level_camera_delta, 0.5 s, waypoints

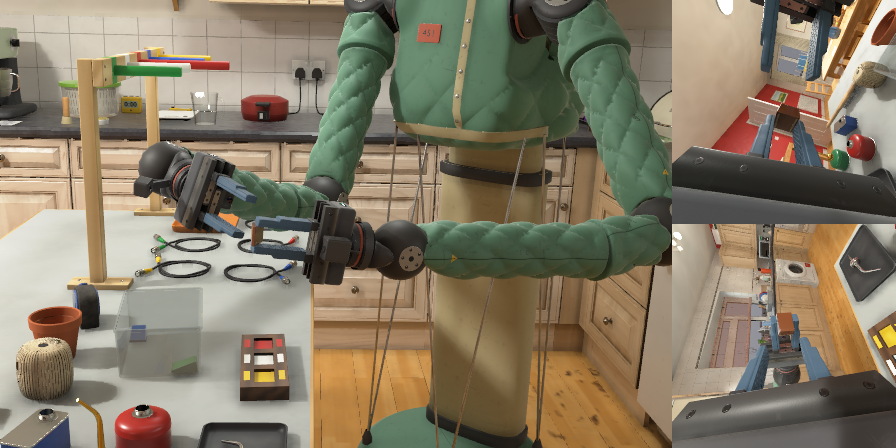R -131 276 1085, 66 17 -73, -33 94 -9, 44. L -93 289 1020, -93 -17 -33, -17 98 -5, 26. Camera 529, 1 26 97, 100 -2 0

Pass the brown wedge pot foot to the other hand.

R501500473504499491500 L512498496498501511474
